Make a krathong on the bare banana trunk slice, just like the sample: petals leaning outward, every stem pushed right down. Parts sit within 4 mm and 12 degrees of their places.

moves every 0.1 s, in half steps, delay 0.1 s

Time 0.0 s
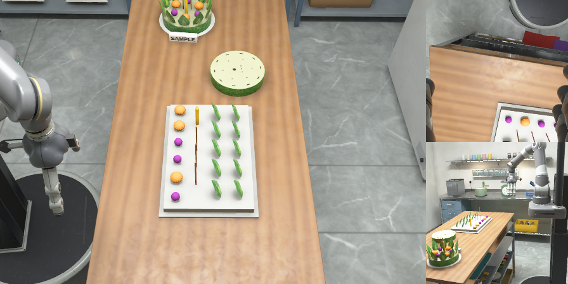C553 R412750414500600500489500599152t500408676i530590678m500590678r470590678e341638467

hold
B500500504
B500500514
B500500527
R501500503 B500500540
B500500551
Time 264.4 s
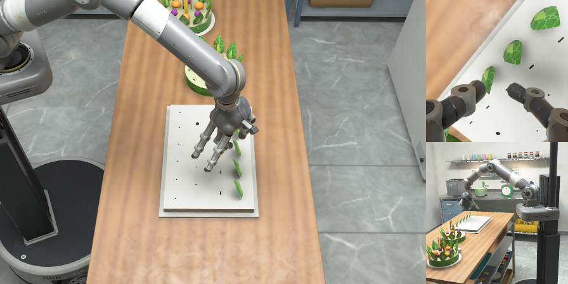C553 R522783463516599506415517451026t500474676i530625657m500524678r470625657e432678503

R490512410503562499500
R490514425501552498500
R495514447501536498500
R496512470501522498500
R498510486498510499500
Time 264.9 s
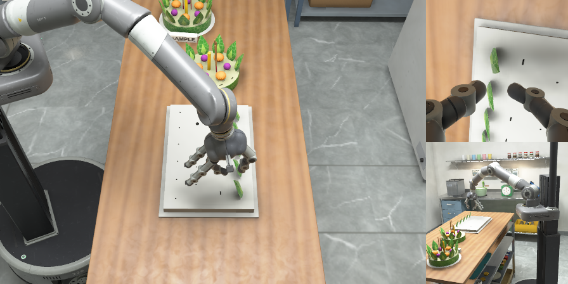C553 R520787443518598501402518497026t500474676i530625657m500524678r470625657e434684498

R498504495498504499500
hold
hold
hold
R502508501
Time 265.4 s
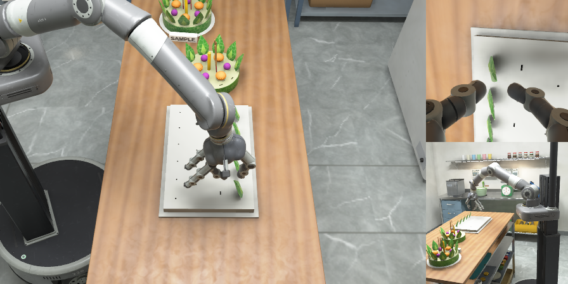C553 R520788442519598500402519500026t500474676i530625657m500524678r470625657e434684498

R504516502
R508530501
R513540499500498500500
R513546499
R513544501
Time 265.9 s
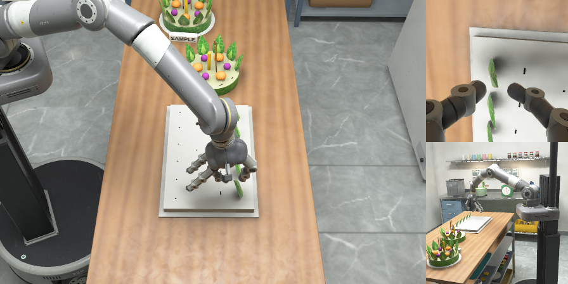C553 R522795442518598500402518499026t500474676i530625657m500524678r470625657e437690496

R508532501
R504520500
R504508500
R502504501
hold
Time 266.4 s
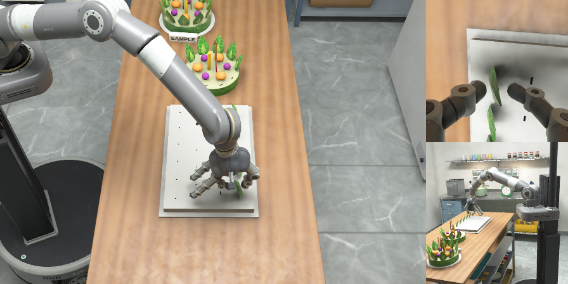C553 R524802442519598500402519499026t500474676i530625657m500524678r470625657e438694496

hold
hold
Rt500504500m500495500
hold
Rt500504500m500495500
Rt500504501m500495500
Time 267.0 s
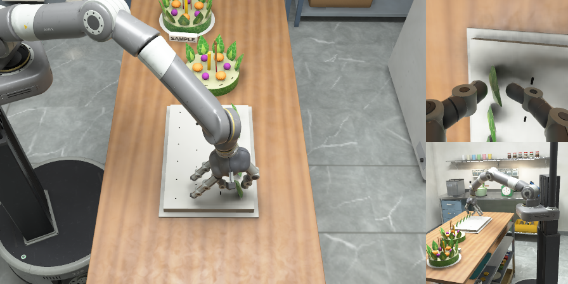C553 R524802442519598500402519499019t500477675i530625657m500520678r470625657e438694496

Rt500504500m500495500
Rt500505500m500495500
Rt500505500m500494500
Rt500505500m500494500
Rt500505500m500494500
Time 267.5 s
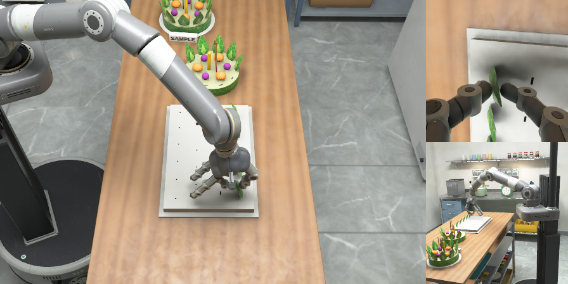C553 R524802442519598500402519499006t500483676i530625657m500513678r470625657e438694496

Rt500501500m500497499
Rt500503498i500498501m500493496r500497502
Rt500506497i500494505m500489495r500493506
R500496500t500508496i500493506m500488494r500493506
R500486500t500508497i500492506r500492506
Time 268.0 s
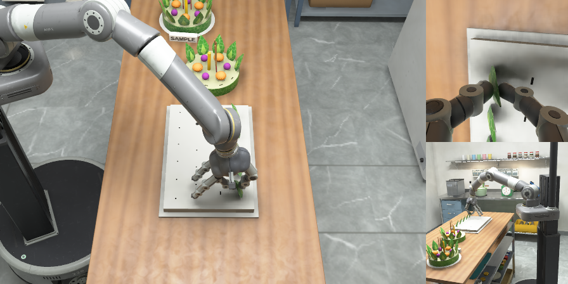C553 R524802442519598500402519499003t500484676i530620661m500510678r470620661e438694496

R500476500i500492506r500492506
R499466502i500492506m500489495r500492506
R499464502i500492505r500492505
R500472500i500492505r500492505
R500482500i500492505r500492505
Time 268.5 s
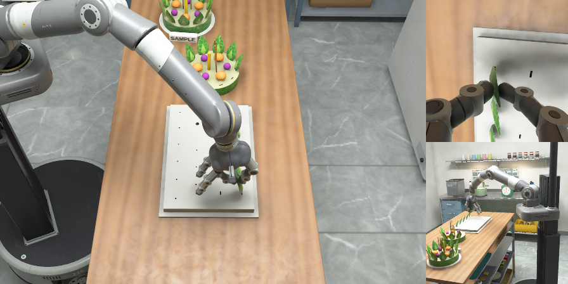C553 R524794442519598500402519499002t500484676i530607670m500510678r470607670e437690497

Ri500492505r500492505
Ri500493504r500492504
hold
hold
R500488500i500498500r500497501
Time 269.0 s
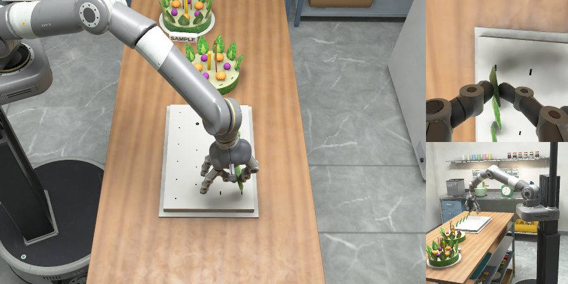C553 R524793442519598500402519499002t500484676i530599675m500510678r470597675e437690497

R500476504500496500500
R500458520500488500500i500498501
R501448538499476502500i500498501
R503444563500460500500
R502450584500448500500
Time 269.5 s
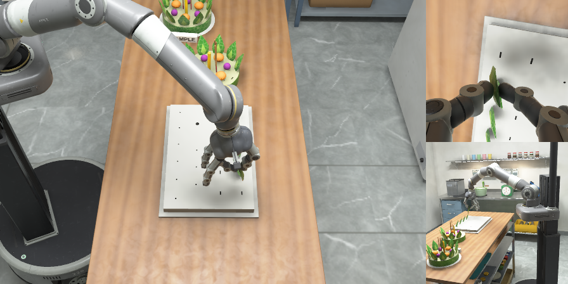C553 R524783448519598502403519486002t500484676i530596676m500510678r470595676e435685499

R503460596500440500500
R504470603501434503500
R505480605501432503500e492480514
R507484606502432501500
R504488607502432501500
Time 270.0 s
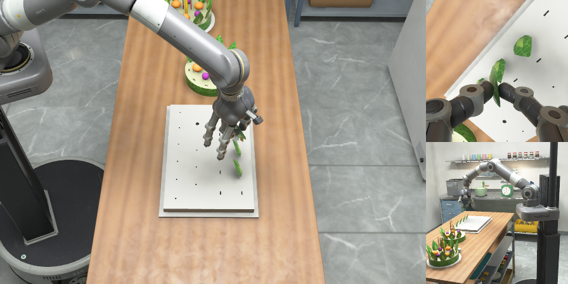C553 R525774479513598513433519428002t500484676i530595676m500510678r470595676e430674506

R506492608502432501500
R506496608502432501500
R504502607502432501500
R504504607502432501500
R505506610501430503500
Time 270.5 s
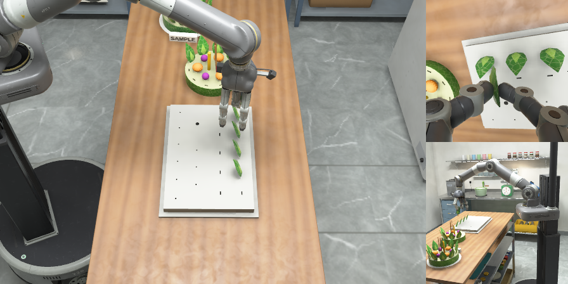C553 R526773509502598519492519402002t500484676i530595676m500510678r470595676e432676513

R506510608499432502500
R505514610500432500500
R504516607502432501500
R505520605502434501500
R506528604502436501500
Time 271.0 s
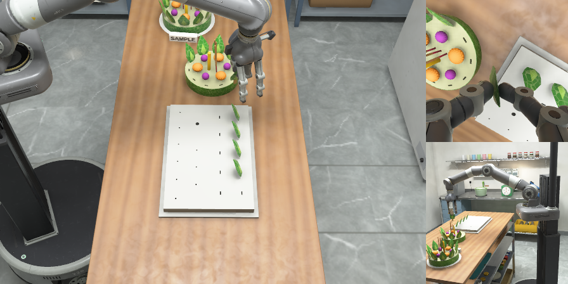C553 R527777538489598516553519417002t500484676i530595676m500510678r470595676e439686525

R504532598500440500500
R501538580500450500500
R501538560500462500500
R501534536500478500500
R502524516503492499500
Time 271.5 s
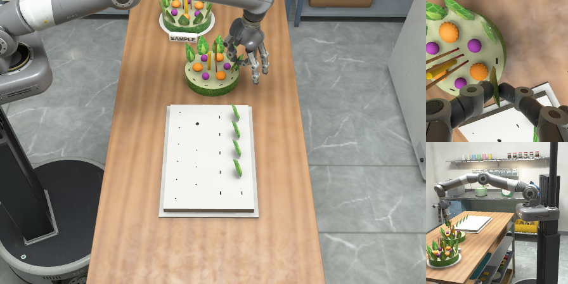C553 R528786557483598510582519446002t500484676i530595676m500510678r470595676e443698534

R500512504503498499500
hold
hold
hold
R500508500
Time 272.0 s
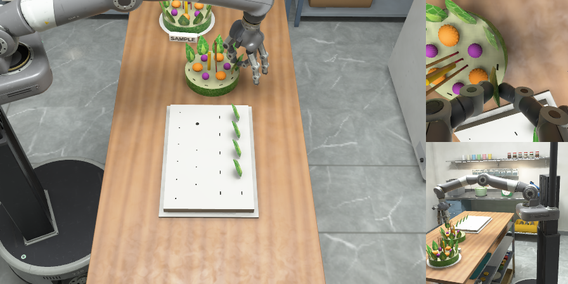C553 R528788558483598510583520448002t500484676i530595676m500510678r470595676e444701535

R500518500500498500500
R500522500
R502518501
R500514500
R500512500
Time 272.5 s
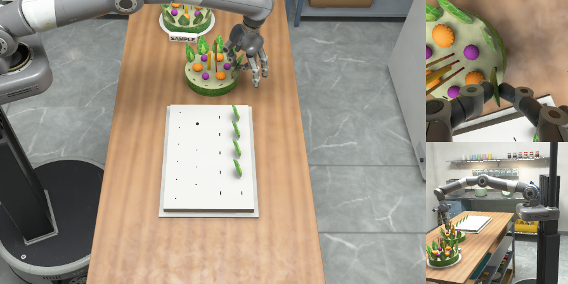C553 R528793558483598510583520448002t500484676i530595676m500510678r470595676e445704535

R500512500
R500514500
R500516500t500508497i500499500m500490496
R500516500
R500516500
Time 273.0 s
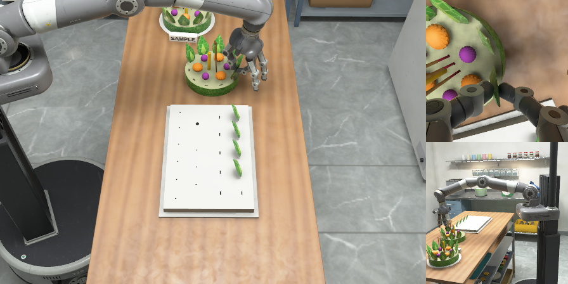C553 R528797558483598510583520448002t500484676i530594676m500510678r470595676e445706535

R500516500
R500512500
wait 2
Rt500506498m500492497
R500500500t500502499m500497499
Rt500499500m500501500
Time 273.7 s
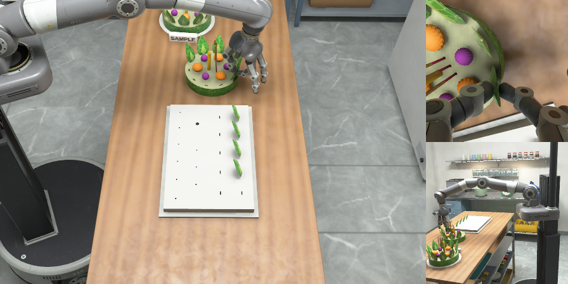C553 R528800558483598510583520448005t500483676i530594676m500512678r470595676e445707535

Rt500498500m500502500
R500500500t500497500m500503500
Rt500495500m500504500
Rt500490500i500514493m500511500r500514493
Rt500493500i500517491r500520489
Ri500521488m500507500r500522486
Ri500518488r500515489
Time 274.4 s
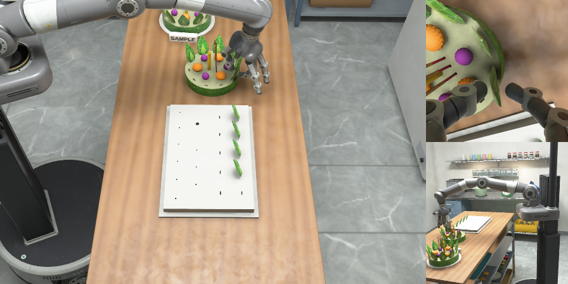C553 R528800558483598510583520448024t500475676i530611668m500523678r470613666e445707536

Ri500513490r500510492
R500498500r500506495
R500496500i500504496r500504497
R501488498i500502498
R505478494500502500500r500501499
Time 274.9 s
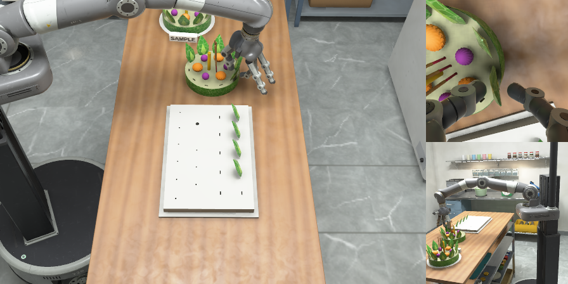C553 R528798558483598510583520448025t500474676i530624657m500523678r470625657e445706535

R506466481498510499500
R505458465497522501500
R500456441498540504500r500503497
R497464420498556504500
R494470405496566505500
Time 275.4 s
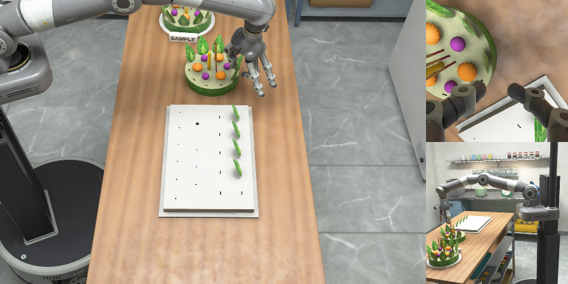C553 R529788546485598513564519426025t500474676i530624657m500523678r470622660e443697529

R492476400496572505500e484454447
R492482402498574505500
R489486398499574506500
R488488400499574506500
R487492402500574504500
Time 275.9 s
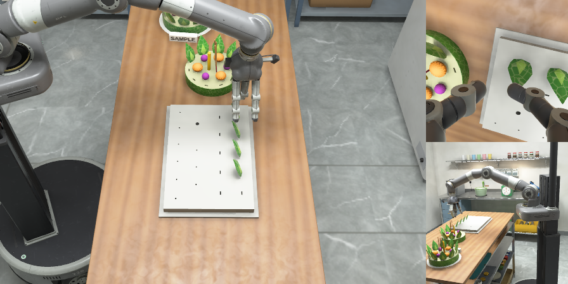C553 R527784518491598519499519402025t500474676i530624657m500523678r470622659e439687516

R489494403500572504500
R488496400502572505500
R488498400502574505500
R487500402502574505500
R486502404505574504500
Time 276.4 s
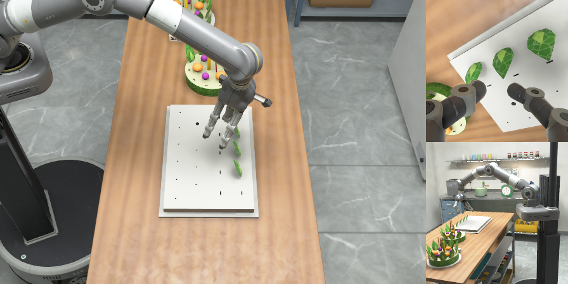C553 R524783491502597524434519427025t500474676i530624657m500523678r470622659e435682506

R486504404505572504500
R486508404503572503500
R486510408504570502500
R489512423504558500500
R491514437502546501500
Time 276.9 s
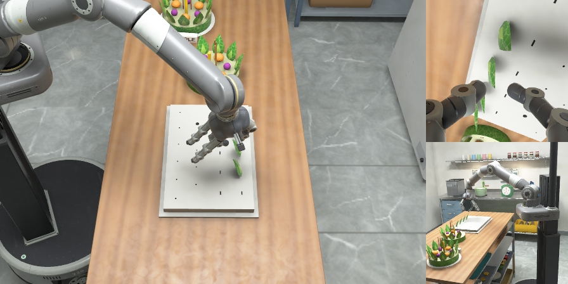C553 R521785466515596523403519484025t500474676i530624657m500523678r470622659e433681498

R494516460502530501500
R497514481500516500500
R498508490498508499500
R499502497
hold
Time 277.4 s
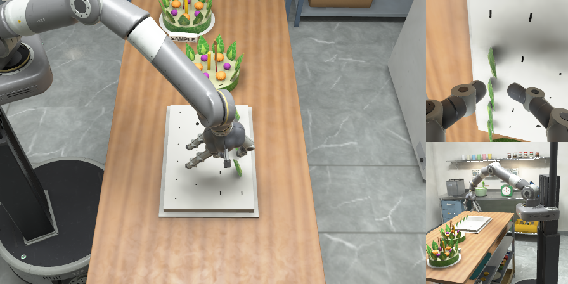C553 R520788460518596521402519500025t500474676i530624657m500523678r470622659e433682497

hold
R502506501
R505514502
R510528502
R513540501502498501500
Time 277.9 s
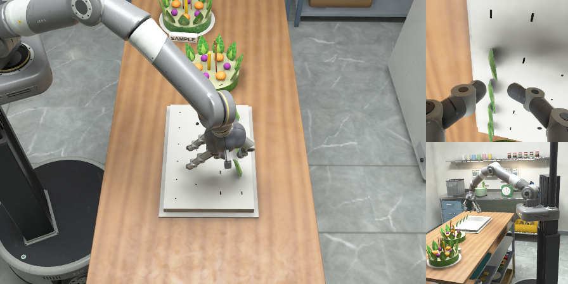C553 R521791460518596521402519500025t500474676i530624657m500523678r470622659e434684497

R513548501
R513546499500500500500
R509532500
R504518500
R502510501
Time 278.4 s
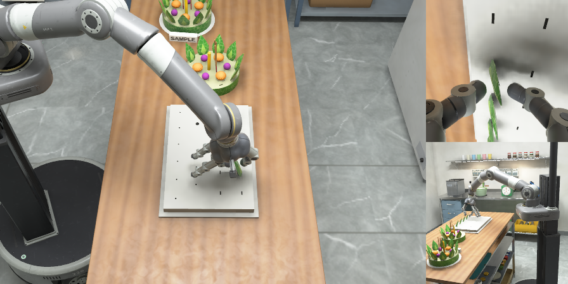C553 R524801460517596521402518499025t500474676i530624657m500523678r470622659e437692495

hold
hold
R500500500
R500500500t500505500m500495500r500503497
hold
Rt500505500m500495500
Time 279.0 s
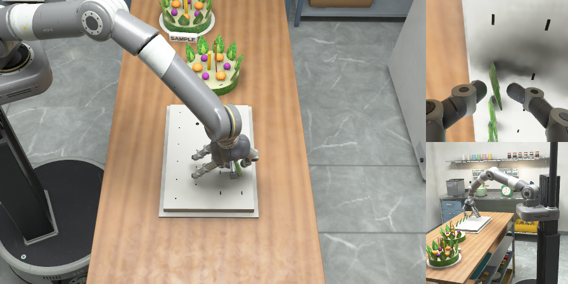C553 R524802460518596521402518499019t500477676i530624657m500520678r470622660e438693495

Rt500505500m500495500r500503497
Rt500505500m500495500
Rt500505500m500495500
Rt500505500m500495500
Rt500505500m500495500
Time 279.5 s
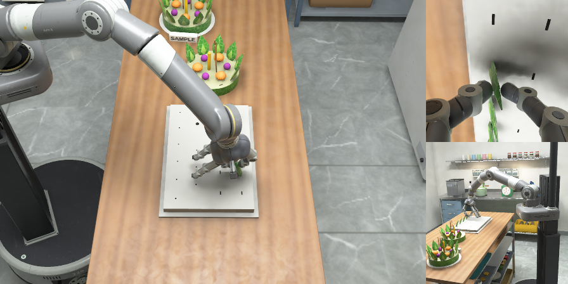C553 R524802460518596521402518499006t500484676i530624657m500514678r470621660e438693495

Rt500502500m500494500
Rm500496498
Rt500504498i500496503m500492496r500501499
Rt500508496i500493506m500489494r500497503
R500496500i500492506r500493505
